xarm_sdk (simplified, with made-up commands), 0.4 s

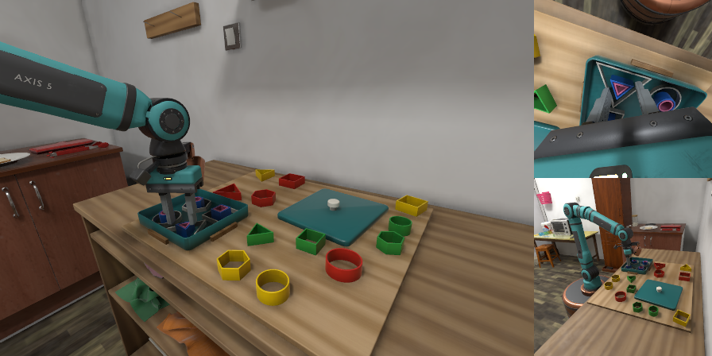R 530 -18 58, 1 0 -100, -60 80 -1, 43. Base. Camera 304 -543 340, 65 68 -34, 71 -70 -5
arm.set_servo_cartesian([529.5, -18.2, 58.4, -179.7, 0.4, -143.3])
arm.set_gripper_position(331)
base.move(0.0, 0.0, 0.0)

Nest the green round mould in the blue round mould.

arm.set_servo_cartesian([566.7, -57.3, 77.7, -179.7, 0.4, -143.3])
arm.set_gripper_position(447)
base.move(0.1, 0.0, 0.0)
